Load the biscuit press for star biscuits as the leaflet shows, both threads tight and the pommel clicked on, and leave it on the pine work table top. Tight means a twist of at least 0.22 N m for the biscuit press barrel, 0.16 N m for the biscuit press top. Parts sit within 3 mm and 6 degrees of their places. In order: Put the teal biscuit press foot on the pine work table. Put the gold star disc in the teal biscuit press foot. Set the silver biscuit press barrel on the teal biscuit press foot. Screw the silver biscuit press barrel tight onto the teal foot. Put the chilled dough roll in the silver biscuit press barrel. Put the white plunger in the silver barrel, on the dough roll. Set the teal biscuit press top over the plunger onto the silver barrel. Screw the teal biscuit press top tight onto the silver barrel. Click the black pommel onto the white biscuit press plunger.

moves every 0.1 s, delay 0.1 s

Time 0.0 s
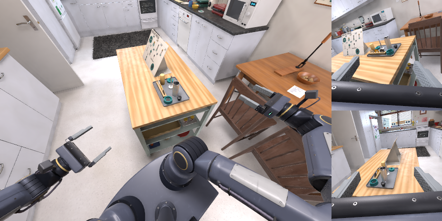C554 R596584340442507581582504558110e583568231 L436609297563509577569540439110e412536214

hold
B500496499
B502484495
B503469491
B504455487
R503502503 B505446485
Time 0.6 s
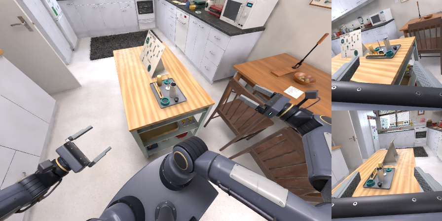C554 R597584340442507581582504558110e584568231 L436609297563509577569540439110e412536215

B506440482
B506440482
B505445484
B504453487
B503467490
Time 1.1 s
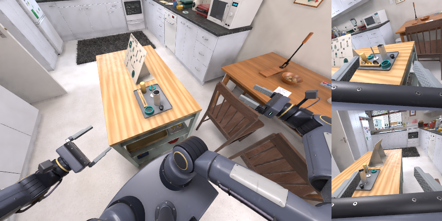C554 R596584339442507581582505558110e582568230 L436609297563510577568540439110e411536214

B501484495
L496500497
hold
hold
hold
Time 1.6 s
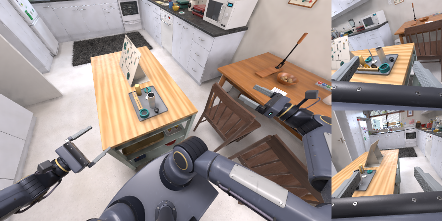C554 R596584339442507581582504558110e583568231 L436609297563509577569540439110e412536215

hold
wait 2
R499499500
R498497501500500499500
R496494503501500497500
R494490506502500495500
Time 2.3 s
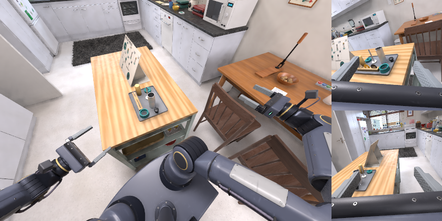C554 R596583340442507581582504558110e583568231 L436609297563509577569540439110e412536214

R492487508502500494500
R489483510502500492500
R485480512503500490500
R481478514504500488500
R477477516505499487500
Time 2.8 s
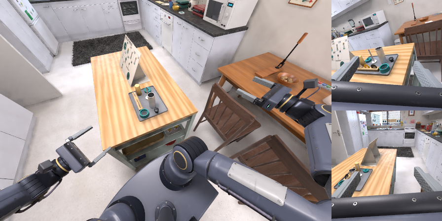C554 R591576344443512582581491558110e580563232 L436609297563509577569540439110e412536214

R473475518505499486500
R468474521505498485500
R463476523505498484500e485478511
R458478525505497483500e484477513
R454481525505496483500e484478514
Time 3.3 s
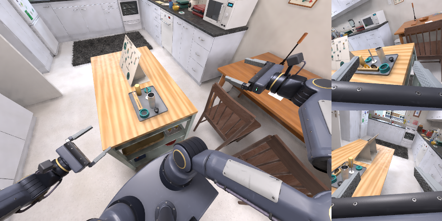C554 R576564354445519581574466558110e574554236 L436609297563509577569540439110e412536214

R447484526506495482500e484479516
R445489526506494482500e484480518
R440494526505493482500e484480520
R435499526505492482500e484480523
R432506523505491483500e484481524
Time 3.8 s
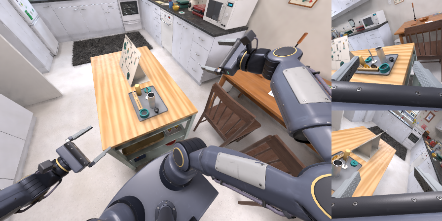C554 R546557370446531578550437560110e564541248 L436609297563509577569540439110e412536214

R430513521505490484500e484482527
R429518518504489485500e484483529
R430523514503489486500e485485531
R430528511503489488500e486487533
R432531509502490492500e487489535
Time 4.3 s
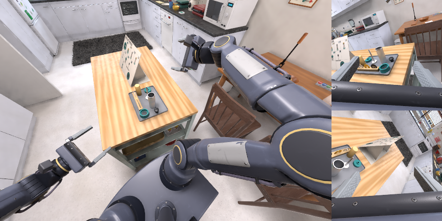C554 R509566380442542570519423561110e556532264 L436609297563509577569540439110e412536214

R437532507500493496500e489491537
R440534506498495500500e490493541
R448535505496498504500e492496542
R456536505493502506500e495499544
R462537503490506508500e498503545
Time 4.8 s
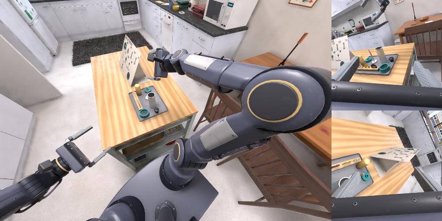C554 R479584384437545563511425565110e551529285 L436609297563509577569540439110e412536214

R470536502488508509500e501506544
R478535499486509509500e504510541
R483534496485510509500e507512541
R487532493485511508500e510515538
R493530491484511506500e513517535
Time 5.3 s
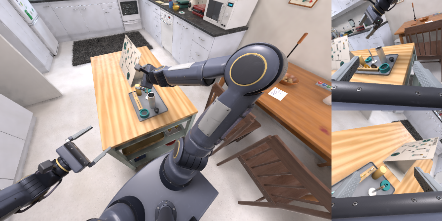C554 R465603384440551561532445577110e554534306 L436609297563509577569540439110e412536214

R495527487484510505500e514518532
R498524485484509504500e516519528
R501521483484508504500e517520525
R502517483485507503500e517520522
R504513483486506502500e516520519
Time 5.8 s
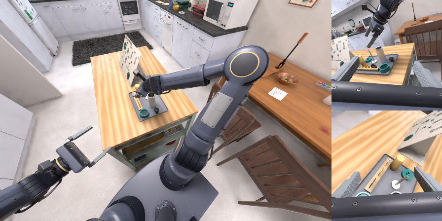C554 R464616377445563555550472582110e562544320 L436609297563509577569540439110e412536214

R504511482487506502500e516520516
R505508483489505502500e515518513
R505506484490504501500e514517511
R505504486490503501500e513515509
R505503487492502501500e511514507
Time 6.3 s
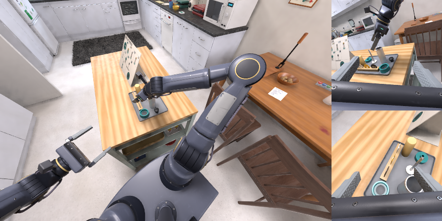C554 R466620369447571547557489581110e568551326 L436609297563509577569540439110e412536214

R504501489494501501500e509511505
R504501491495501500500e507509504
R503500493496501500500e505506503
Re503504502
R501499498
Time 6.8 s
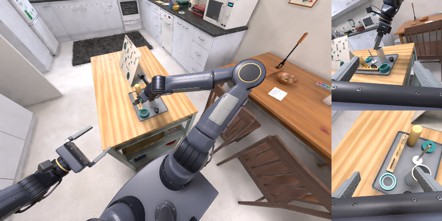C554 R468621364447575539560500580110e573557328 L436609297563509577569540439110e412536214

hold
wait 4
R501499498
hold
hold
hold
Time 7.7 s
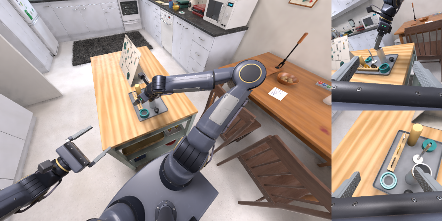C554 R468621364448576539560500580110e573557328 L436609297563509577569540439110e412536214

R500506499500500500465
R500516499
R500533499
R501546499e493518523
R501551499e495531531
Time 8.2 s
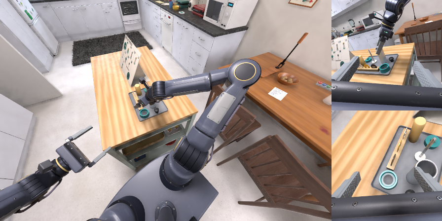C554 R468631364448576539560500580110e571558331 L436609297563509577569540439110e412536214

R501550499e497539533
R500538498
R500525498
R501510499
hold
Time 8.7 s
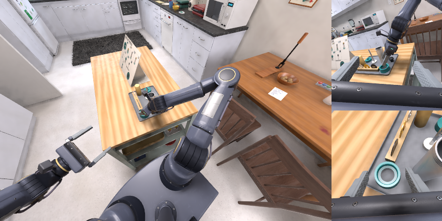C554 R468651364448576539560500580075e570574344 L436609297563510577569540439110e412536214

hold
R500499499
hold
R500500499498497498500
R499502500497494496500
R499503501495490492500e488484497
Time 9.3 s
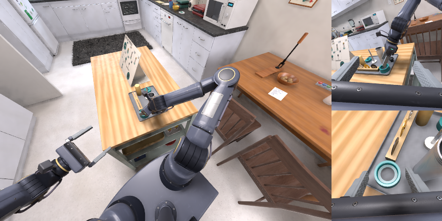C554 R468652364448578535556500583075e568572344 L436609297563509577569540439110e412536214

R498504501493486488500
R497504501494485488500
R497506501495487490500
R497511500497492494500
R496515501498496497500
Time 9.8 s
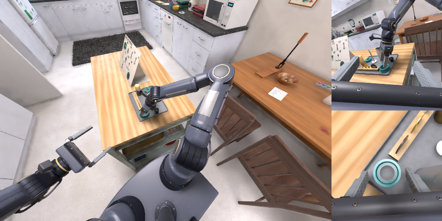C554 R466654365457588518539500592075e563570345 L436609297563509577569540439110e412536214

R496516501
R496512500
R498507500
hold
hold
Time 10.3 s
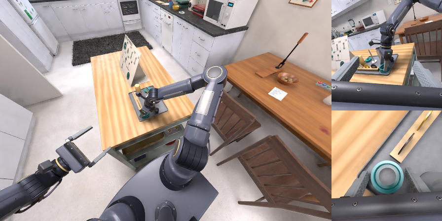C554 R465661365458589516537501593075e560575350 L436609297563509577569540439110e412536214

hold
R501499499501500500460
R501499499500500500460
R500499499500500500460
hold
hold
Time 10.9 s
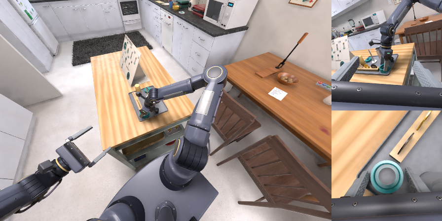C554 R465661365458589516537500593066e560575350 L436609297563509577569540439110e412536214

R501499499500500500490
R501499499500500500490
R500499499500500500490
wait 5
R501493499 L500502501499499501480
R500486499 L498505504498498502500
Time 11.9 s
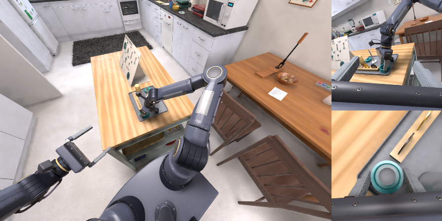C554 R465660365458589516537500593065e560574349 L436609297562510577569540439110e412536214

R499477498e503491494 L497511508496497503500
R495472497500498500500 L494517512494495503500
R485477491500495500500 L492524517491493504500
R472488484500491500500 L490529522488491505500
R460497477500487500500 L488535527484490503500
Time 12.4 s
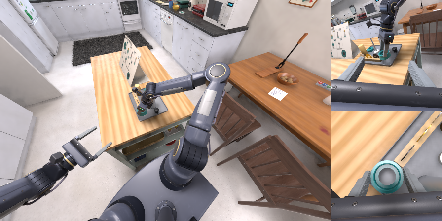C554 R460650363457589514532500595065e560571348 L433618304555522580571537441090e410537218

R453501473500484500500e461517521 L486540529482488501500
R451504471500484501500e458520520 L486541530481487498500
R455505473501485501500e458519516 L488539528481487495500
R465513478501488501500 L489535525483488492500
R477520485500492500500 L491529521487489492500
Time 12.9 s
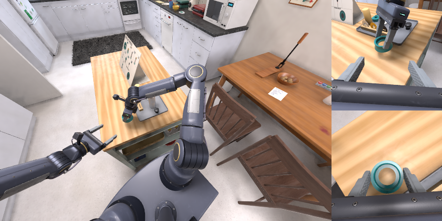C554 R436653349455589502504500600065e537580358 L426640320539548578585513449090e405543236

R489521492 L493524517491491492500
R497515497 L495519512494493494500
R500510498 L497517507496496496500
R500505499 L499513502
R501503500 L499508500
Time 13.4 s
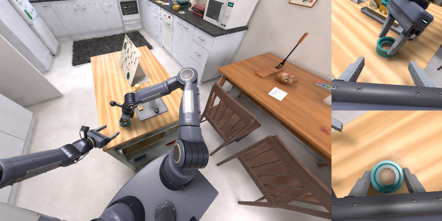C554 R432661347455589500501500600065e533584360 L424650326536553577590500457090e402549244

R501503500 L500503499
hold
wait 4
L501498498
hold
L501499499
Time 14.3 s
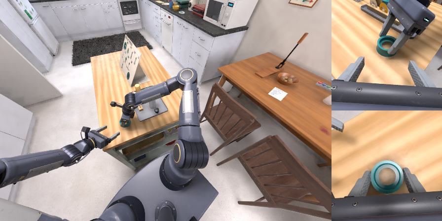C554 R432662347455589500501500600065e532585360 L424651326536553577590500457090e401550245

hold
hold
R500500499500499500514
R500500499500499500511
hold
hold
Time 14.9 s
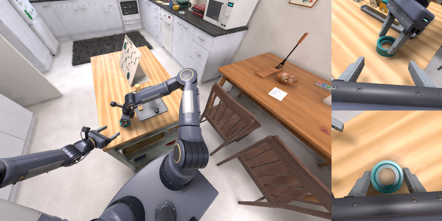C554 R432662347455589500500500600073e532585360 L424651326536553577590500457090e401550245

R501498499
R501493499
R500486499
R501476500
R502469504501499499479
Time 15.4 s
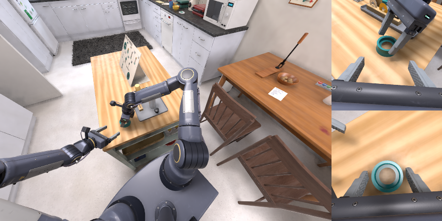C554 R432660347455589500500501600076e533584359 L424651326536553577590500457090e401550245

R505473515501496496500e505495498
R509482527500493492500e502505502
R514491540500489488500
R517494548502486486500
R519495554503484485500
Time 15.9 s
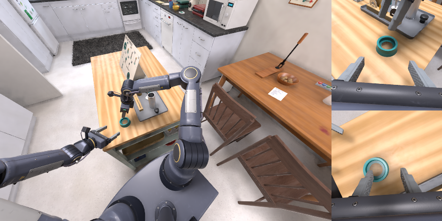C554 R437649360467594496488500599055e533583359 L424652326536553577590500457090e401550246

R520496555504484484500
R520496555505485484500
R518496551505486486500
R515497542505489489500
R511500532504492491500
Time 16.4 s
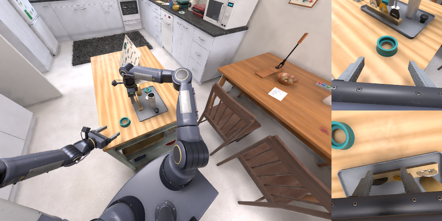C554 R447647388493600496462501593055e522586360 L424652326536553577590500457090e401550245

R507506518503495494500
R503509508
R501507502502499500500
hold
hold
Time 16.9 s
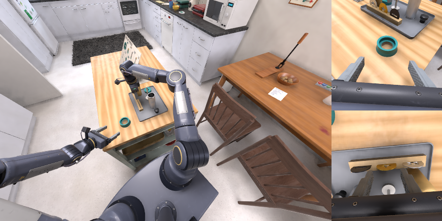C554 R449650395500600500456500590055e519587360 L424652326536553577590500457090e401550245

R500499499
R500500499
R500505499
R500509498
R500513498
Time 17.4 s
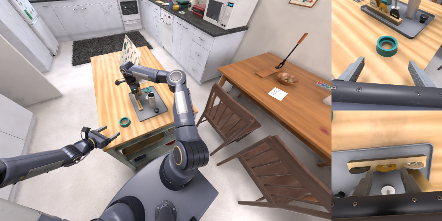C554 R449651395500600500457500590055e519588360 L424652326536553577590500457090e401550245

R500513498
R500513498
R500511499
R501510499
R501508499
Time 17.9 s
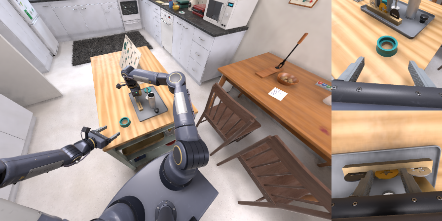C554 R449658395500600500457500590055e519591361 L424652326536553577590500457090e401550245

R501504499
R500501500
hold
R500499499
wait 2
R500499499500500500460
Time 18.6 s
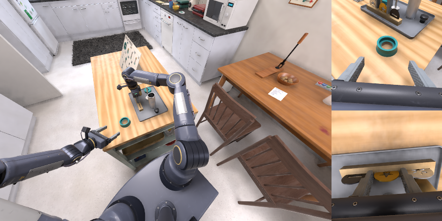C554 R449660395500600500457500590055e520592361 L424652326536553577590500457090e401550245

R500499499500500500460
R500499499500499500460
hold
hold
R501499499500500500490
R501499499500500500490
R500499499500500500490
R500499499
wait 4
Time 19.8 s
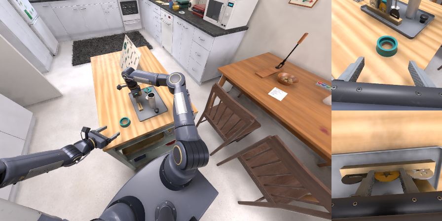C554 R449660395500600500456500590049e519592361 L424652326536553577590500457090e401550245

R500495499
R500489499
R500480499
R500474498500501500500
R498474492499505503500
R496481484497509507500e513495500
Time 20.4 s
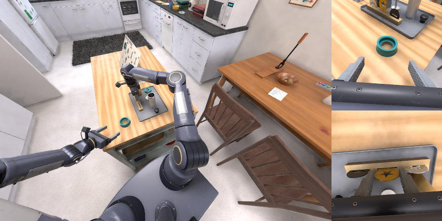C554 R449652394499600500457500590050e520587360 L424652326536553577590500457090e401550245

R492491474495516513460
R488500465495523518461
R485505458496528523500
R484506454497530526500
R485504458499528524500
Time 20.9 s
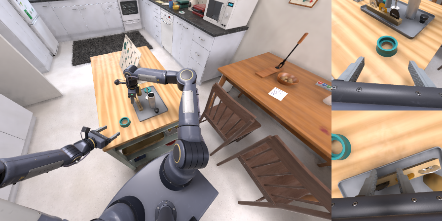C554 R444649381474597498487499599039e534586360 L424651326536553577590500457090e401550245

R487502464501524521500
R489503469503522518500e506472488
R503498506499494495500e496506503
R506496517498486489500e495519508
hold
